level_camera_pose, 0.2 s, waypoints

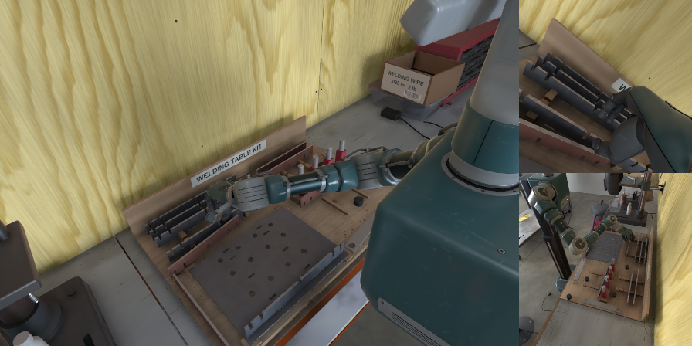R -159 649 652, -17 96 21, -63 -27 72, 32, tips 14 24 124, 24 70 125, 6 70 125, -10 40 66, -21 39 59. Base. Camera 749, -4 62 79, 100 6 0
R460662413483596521437473572032t500500500i500500500m500500500r500500500l500500500 B500500500

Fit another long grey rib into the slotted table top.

R451662422481595522437470572032
